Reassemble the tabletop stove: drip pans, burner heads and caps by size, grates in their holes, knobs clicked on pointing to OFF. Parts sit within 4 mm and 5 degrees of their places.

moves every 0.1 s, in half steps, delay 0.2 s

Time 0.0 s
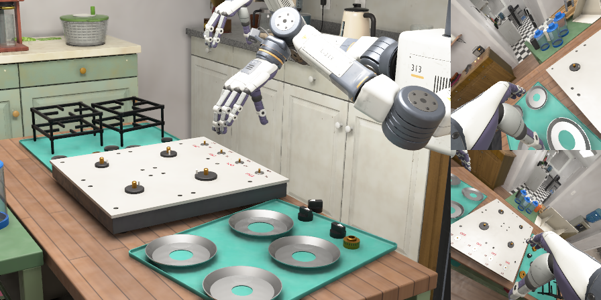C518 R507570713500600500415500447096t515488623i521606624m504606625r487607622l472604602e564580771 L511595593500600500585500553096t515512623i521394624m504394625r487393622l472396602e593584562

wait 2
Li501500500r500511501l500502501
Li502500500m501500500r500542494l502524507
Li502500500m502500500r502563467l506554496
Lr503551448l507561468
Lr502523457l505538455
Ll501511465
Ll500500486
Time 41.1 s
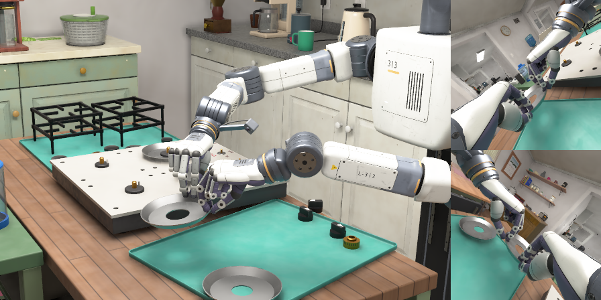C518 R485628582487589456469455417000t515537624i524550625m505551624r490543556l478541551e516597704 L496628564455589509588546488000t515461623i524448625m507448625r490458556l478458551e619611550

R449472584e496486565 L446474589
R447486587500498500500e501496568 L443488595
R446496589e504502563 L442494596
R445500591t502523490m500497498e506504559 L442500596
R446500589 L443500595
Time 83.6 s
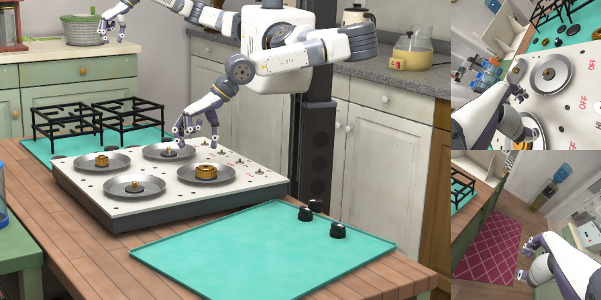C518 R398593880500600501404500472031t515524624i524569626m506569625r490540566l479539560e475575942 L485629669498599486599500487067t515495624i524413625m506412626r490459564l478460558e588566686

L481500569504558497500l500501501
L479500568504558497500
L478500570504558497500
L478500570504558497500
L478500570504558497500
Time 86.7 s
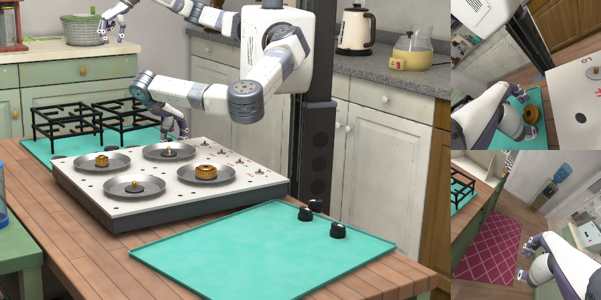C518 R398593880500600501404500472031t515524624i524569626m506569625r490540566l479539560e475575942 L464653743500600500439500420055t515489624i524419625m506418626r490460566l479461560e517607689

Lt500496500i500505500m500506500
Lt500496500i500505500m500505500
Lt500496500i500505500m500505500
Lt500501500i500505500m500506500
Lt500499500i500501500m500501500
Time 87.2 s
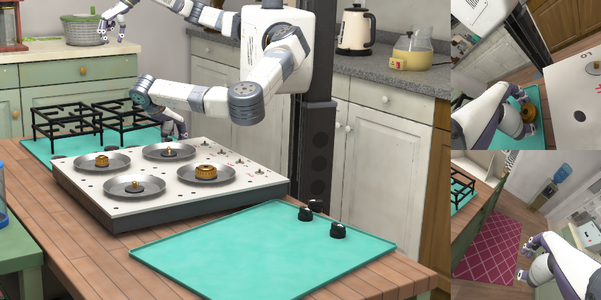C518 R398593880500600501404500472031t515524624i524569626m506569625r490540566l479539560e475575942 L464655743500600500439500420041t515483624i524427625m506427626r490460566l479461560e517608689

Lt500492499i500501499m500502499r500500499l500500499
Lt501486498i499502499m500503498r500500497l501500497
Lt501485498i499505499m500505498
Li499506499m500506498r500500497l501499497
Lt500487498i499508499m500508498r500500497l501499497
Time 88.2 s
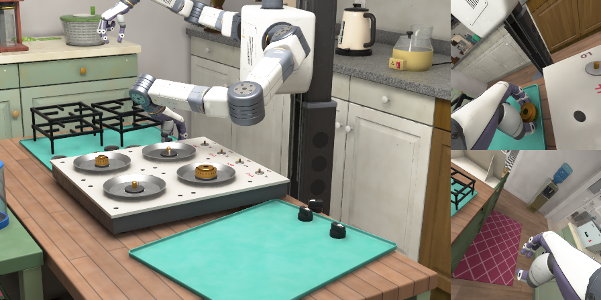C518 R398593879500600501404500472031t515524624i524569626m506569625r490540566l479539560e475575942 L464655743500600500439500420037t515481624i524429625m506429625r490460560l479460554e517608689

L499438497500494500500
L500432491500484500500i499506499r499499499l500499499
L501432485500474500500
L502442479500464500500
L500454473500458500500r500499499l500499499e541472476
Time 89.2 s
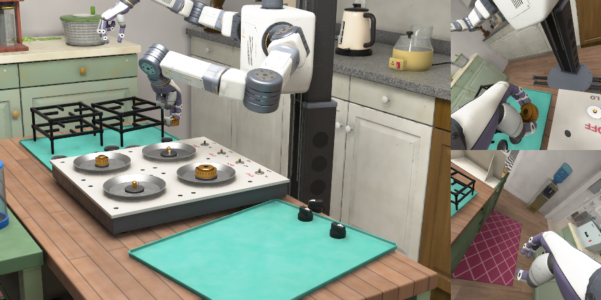C518 R398593880500600501404500472031t515524624i524569626m506569625r490540566l479539560e475575942 L464631735500600499482499402038t515481624i524429626m506429625r490458556l478458551e529597682

L499498466500444500500
L499498466500442500500
L501500467500442500500
L501500467500442500500
L501500467500442500500
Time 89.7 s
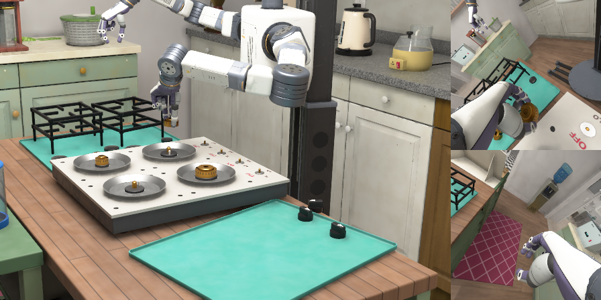C518 R398593879500600501404500472031t515524624i524569626m506569625r490540566l479539560e475575942 L464630725500600500536500407038t515481624i524429626m506429625r490458556l478458551e546592678

L500500464500442500500
L500500464500444500500
L501500467500444500500
L501500467499442502500
L501500467499442502500
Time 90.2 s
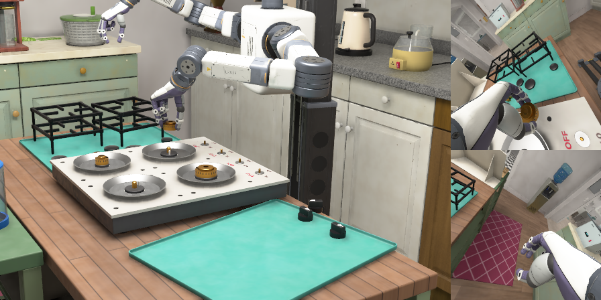C518 R398593879500600501404500472031t515524624i524569626m506569625r490540566l479539560e475575942 L464630716500600500579500439038t515481624i524429626m506429625r490458556l478458551e560586677

L501500467500442500500
L501500467501442498500
L499500466500442500500
L499500466500442500500
L501498467500442500500
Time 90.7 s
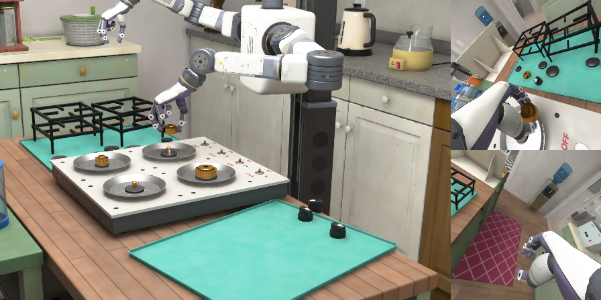C518 R398593880500600501404500472031t515524624i524569626m506569625r490540566l479539560e475575942 L464630707500600500599500488038t515481624i524429626m506429625r490458556l478458551e567582678

L501498467500442500500
L498500468500442500500
L498500468500442500500
L500500469500444500500
L500504473500454500500e472506497
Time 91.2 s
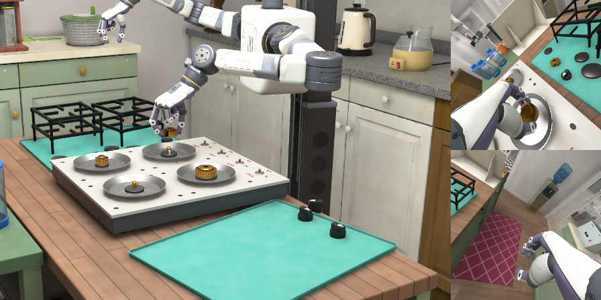C518 R398593880500600501404500472031t515524624i524569626m506569625r490540566l479539560e475575942 L464630698500600500591500540038t515481624i524429626m506429625r490458556l478458551e565583678

L499510479498464499500e479504496
L500516487498478499500e485508499
L501520494500490500500
L501514498
hold
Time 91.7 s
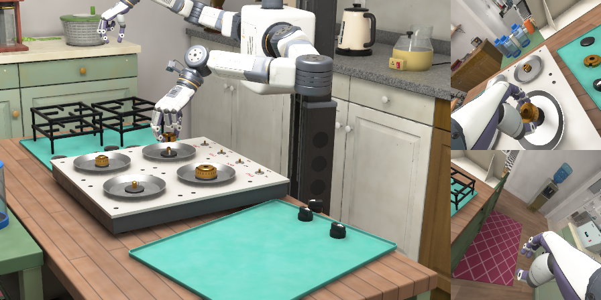C518 R398593880500600501404500472031t515524624i524569626m506569625r490540566l479539560e475575942 L464632691500600500570500572038t515481624i524429626m506429625r490458556l478458551e559586677

hold
hold
L500500500
L501502498502504501500
L502506496
L501508498502502501500
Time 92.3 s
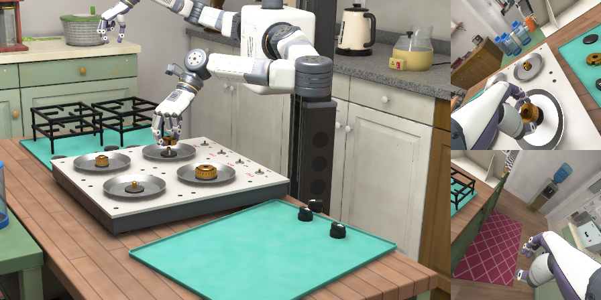C518 R398593880500600501404500472031t515524624i524569626m506569625r490540566l479539560e475575942 L464634691499600500569500572038t515481624i524429626m506429625r490458556l478458551e559586677

L500510500
L498510499
L500510500
L500510500
L500510500
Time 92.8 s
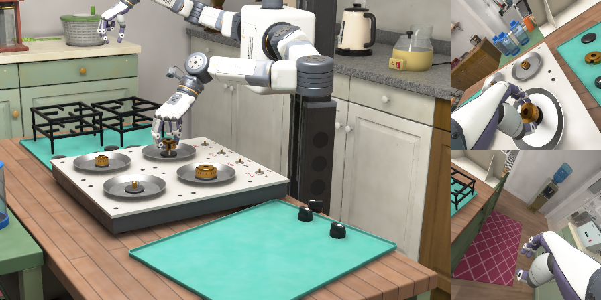C518 R398593879500600501404500472031t515524624i524569626m506569625r490540566l479539560e475575942 L464636691499600501570500571038t515481624i524429626m506429625r490458556l478458551e561586677

L500510500
L500510500
L500510500
L500508500
hold
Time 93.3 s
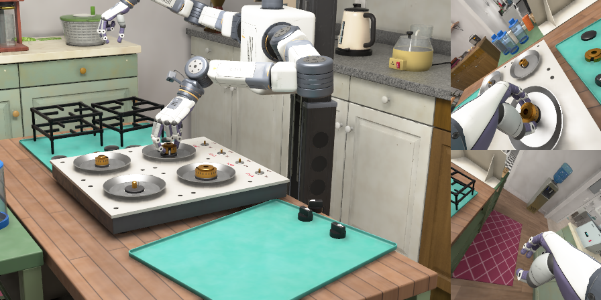C518 R398593879500600501404500472031t515524624i524569626m506569625r490540566l479539560e475575942 L464639691499600501570500571038t515481624i524429626m506429625r490458556l478458551e561587677

hold
Lt500490499i500505499m500505499r500499500
L500496500t500497500i500502500m500502500
L500490500t500501500i500499500m500499500r500501500
L500482500t500503500i499496500m500497500r500501500
L499470502t500505500i500495500m500495500
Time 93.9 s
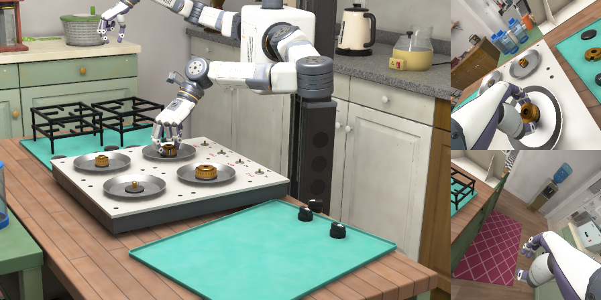C518 R398593880500600501404500472031t515524624i524569626m506569625r490540566l479539560e475575942 L464639691499600501570500571038t515482625i524429626m506428626r490457556l478458551e561587677

L496460504500502500500t500513499i500484499m500484499r500501504l500501504
L478464512500506500500t500509500i500487500m500487500l500501503
L457474523500510500500r500501507l501502506
L434486534500516500500i500498500m500498500l500501503
L418496542498520499500r500500504l500500503
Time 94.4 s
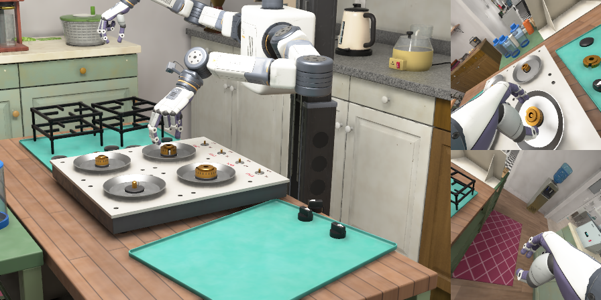C518 R398593880500600501404500472031t515524624i524569626m506569625r490540566l479539560e475575942 L462632692499600501572500570063t515493624i524415625m506415625r490459559l478459554e559586677

L409502548498522499500l500500502
L409506551500522500500r500500502
L410508549500522500500
L409512548500522500500l501500501e412518527
L410520549499522502500e418514530
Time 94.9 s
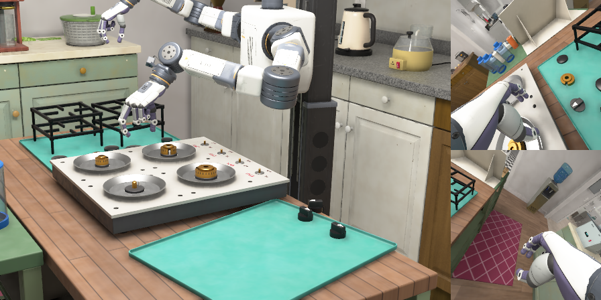C518 R398593880500600501404500472031t515524624i524569626m506569625r490540566l479539560e475575942 L441630703500600501583500556066t515494625i524413625m506413625r490459565l478460558e536595680

L411524547499520502500
L419536544499520502500
L429546538499518502500
L450554528500512500500
L469552518500508500500
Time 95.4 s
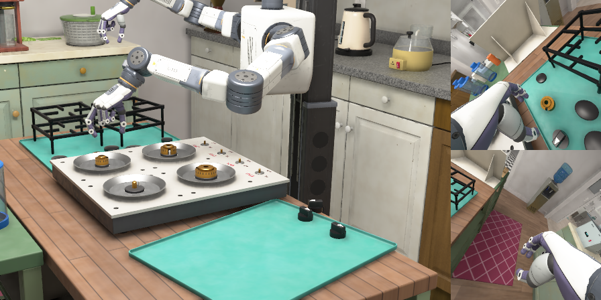C518 R398593880500600501404500472031t515524624i524569626m506569625r490540566l479539560e475576942 L417636716500600501592500538066t515494625i524413625m506413625r490460566l479460559e514600688

L485540508499504502500
L495526502
L501512498
hold
hold
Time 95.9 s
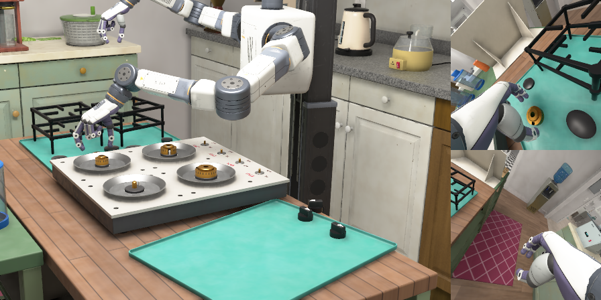C518 R398593879500600501404500472031t515524624i524569626m506569625r490540566l479539560e475576942 L409648721500600500595500532066t515494625i524413625m506413625r490460566l479460559e508605693

L500500500
L500502500t500496500i500505500m500505500
L498508499
L498516499i500505500m500505500
L498524499500498500500t500497500i500505500m500505500
L498528499t500496500i500505500m500505500
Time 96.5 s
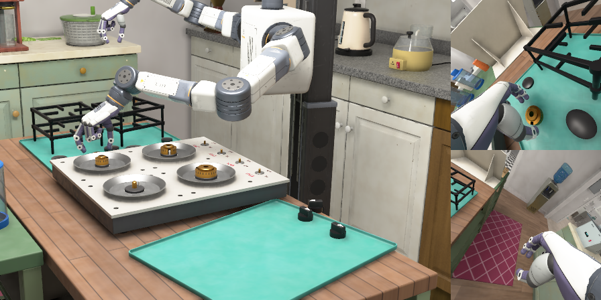C518 R398593880500600501404500472031t515524624i524569626m506569625r490540566l479539560e475576942 L409649720500600500595500532059t515491625i524417625m506417625r490460566l479460559e509606693

L500524500i500505500m500505500
L500518500t500496500i500505500m500505500
L500510500t500496500i500505500m500505500
Lt500496500i500505500m500505500
Lt500495500i500505500m500505500
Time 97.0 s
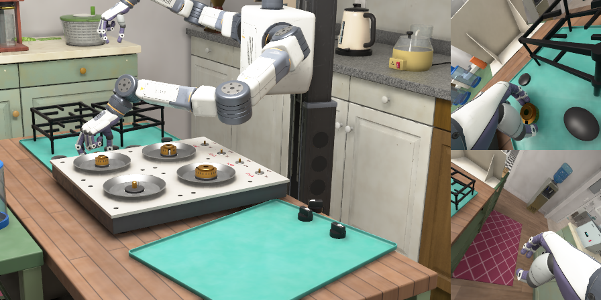C518 R398593880500600501404500472031t515524624i524569626m506569625r490540566l479539560e475576942 L409655720500600500595500533047t515486625i524424625m506424625r490460566l479460559e509608694

Lt500495500i500505500m500505500
Lt500500499i500505500m500501500
Lt500496499i500501499m500502499
Lt500490498i500502499m500504498r500500498l500500499
Lt501484498i499504499m500506498r500500497l500500497
Li499506499
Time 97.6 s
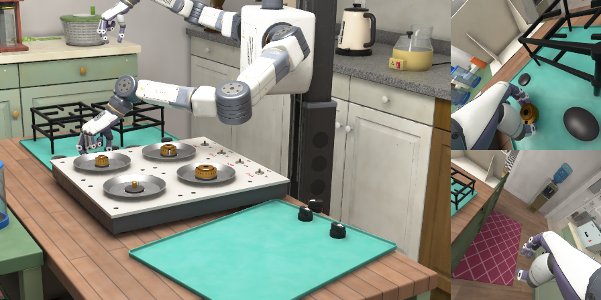C518 R398593880500600501404500472031t515524624i524569626m506569625r490540566l479539560e475576942 L409655720500600500595500533039t515484624i524430625m506429625r490460566l479460559e509609694

Li499507499m500507498r500500497l501500498
L500498500r500500497l501499498
L500490500l500500498
L501478498r500500497l500500498
L503458495500498500500l500500498e497476492
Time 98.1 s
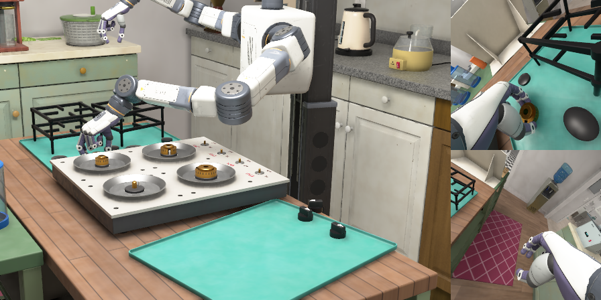C518 R398593879500600501404500472031t515524624i524569626m506569625r490540566l479539560e475576942 L409655720500600500595500533037t515482624i524430625m506429625r490460561l479460555e509609694

L505442489500496500500r500499497l500499498
L512434472500490500500
L519436454501484498500
L529440434501476498500r499499498l500499499
L535448417500470500500
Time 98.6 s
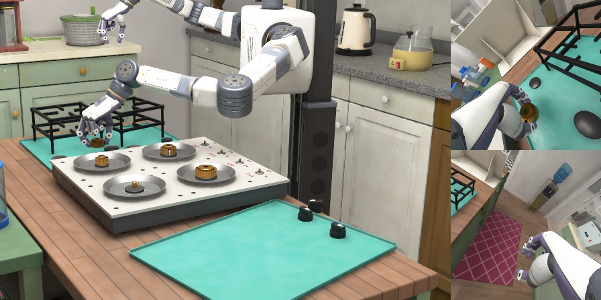C518 R398593880500600501404500472031t515524624i524569626m506569625r490540566l479539560e475576942 L411642716500600500593500538037t515482624i524430625m506429625r491459558l479459552e509603692

L539458405500466500500
L541466402500464500500r500498499l500500499e539478477
L542474400498462499500e538476479
L542480400498464499500
L543486401500464500500
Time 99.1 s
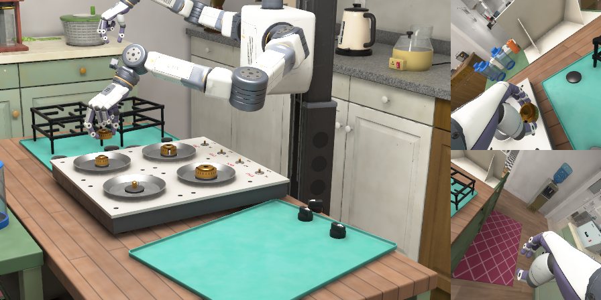C518 R398593879500600501404500472031t515524624i524569626m506569625r490540566l479539560e475575942 L421630692500600500577500563037t515482624i524430625m507429625r490457556l478458551e518597686

L543488401500462500500
L543492398500462500500
L543494398500462500500
L543496398500462500500
L543496398498464499500e510484494
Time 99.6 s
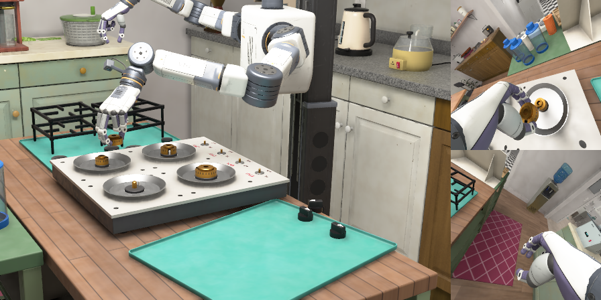C518 R398593879500600501404500472031t515524624i524569626m506569625r490540566l479539560e475575942 L432627665499600501551500586037t515482624i524430625m507429625r490457556l478458551e527594682

L543498398498464499500
L542500400500462500500
L541506402500462500500
L539512405498464499500
L533522422498472499500
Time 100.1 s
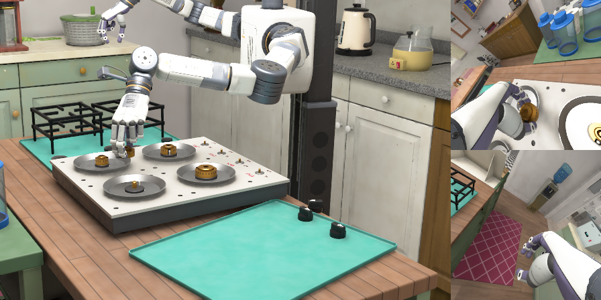C518 R398593880500600501404500472031t515524624i524569626m506569625r490540566l479539560e475575942 L443626638500600501518499598037t515482624i524430625m507429625r490457556l478458551e529591681

L524528443497480501500
L515528465497488501500
L505522487500494500500
L501512498
hold
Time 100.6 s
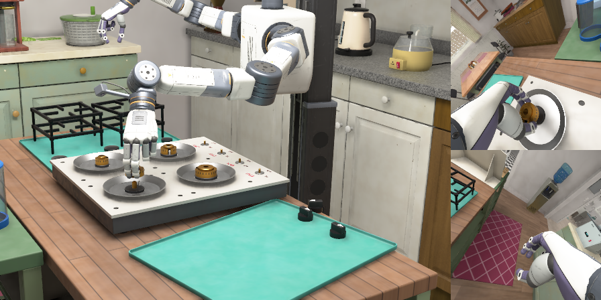C518 R398593879500600501404500472031t515524624i524569626m506569625r490540566l479539560e475575942 L450633621499600500498500600037t515482624i524430625m507429625r490457556l478458551e526592682

L500500500
hold
hold
L498500499497502501500
L497502496
L499506497497500501500
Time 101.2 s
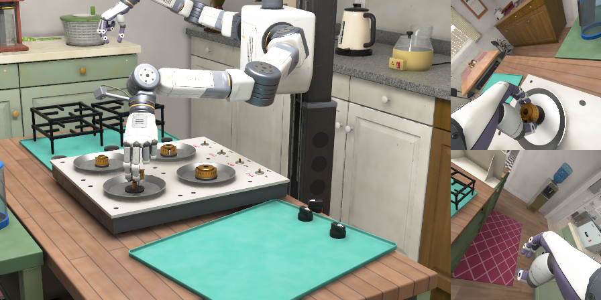C518 R398593879500600501404500472031t515524624i524569626m506569625r490540566l479539560e475575942 L450634621499600500498500600037t515482624i524430625m507429625r490457556l478458551e525593682

L498510499
L500512500
L500510500
L500510500
L500510500
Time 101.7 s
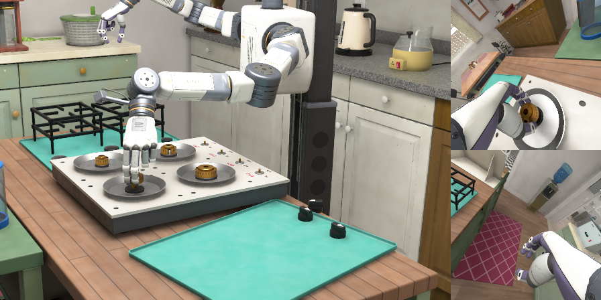C518 R398593879500600501404500472031t515524624i524569626m506569625r490540566l479539560e475575942 L450636621499600498498502600037t515482624i524430625m507429625r490457556l478458551e526593682

L500510500
L500510500
L500510500
L500510500
hold
